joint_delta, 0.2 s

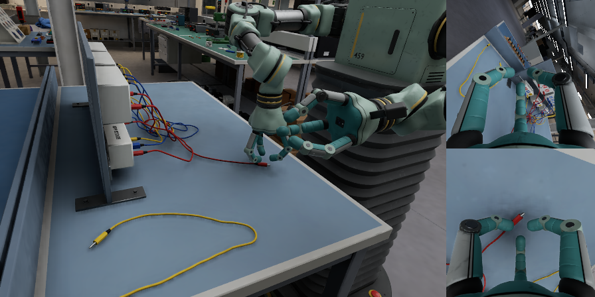R joints 88 7 -106 91 -114 86 165, 453 36 27, -6 3 -100, 28 96 1, 26, tips 0 -21 133, 18 10 133, -19 11 133. L joints 93 59 -123 133 0 -82 -44, 570 245 214, 98 -14 -10, 10 -1 99, 26, tips 0 21 147, 18 -10 146, -18 -10 147. Torso joints 400. Base. Camera 861 564 384, -42 -79 -46, -90 43 8

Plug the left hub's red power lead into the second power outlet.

R480497493505483488521500t500500500i500500500m500499500 L500500500500500500500501t500500500i500500500m500500500
